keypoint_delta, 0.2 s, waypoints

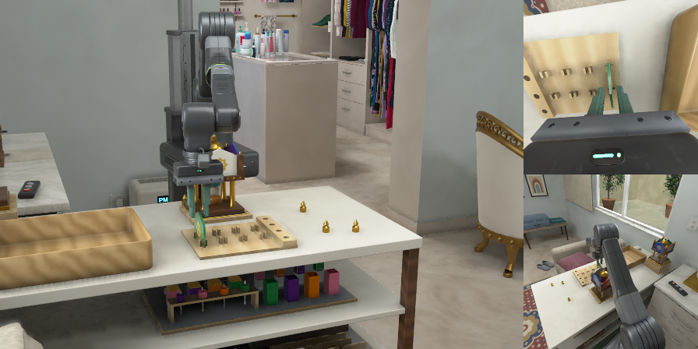R -149 481 1510, 0 100 0, -95 -1 -33, 22. Base. Camera 564, 0 25 97, 100 0 0

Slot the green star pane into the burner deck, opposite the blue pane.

R499515499502499502502500502 B500500500
